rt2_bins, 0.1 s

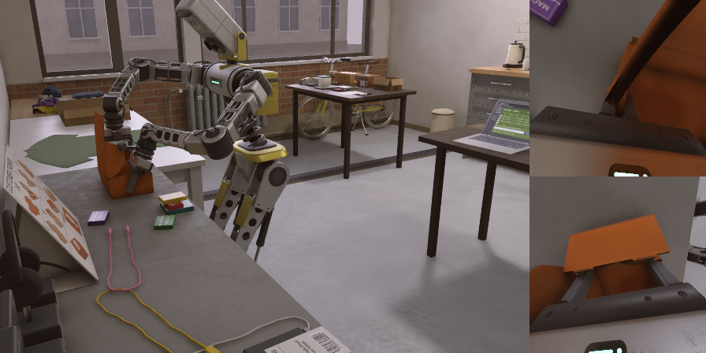R 491 -104 83, 2 0 -100, -100 0 -2, 89. L 504 124 31, 47 0 -88, 0 -100 0, 9. Base. Camera 771 1696 563, -43 -85 -31, -89 46 -2

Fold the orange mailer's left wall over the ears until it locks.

0 128 128 128 128 128 128 47 128 128 123 128 128 128 241 128 128 128
